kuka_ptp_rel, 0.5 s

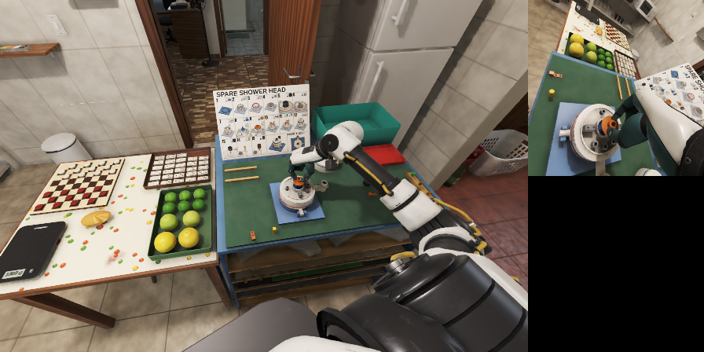R joints 6 54 105 73 -71 -29, 445 -391 146, 0 0 -100, 76 65 1, 6, tips 15 31 124, 16 58 125, 7 45 63, -10 43 56, -22 42 51. Torso joints 439. Base. Camera 61 -44 701, 59 -33 -73, -48 -87 0

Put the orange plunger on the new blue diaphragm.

PTP_REL {A1 -0.14, A2 -0.22, A3 -0.92, A4 1.03, A5 0.57, A6 -0.81}
GRIP(0.0)
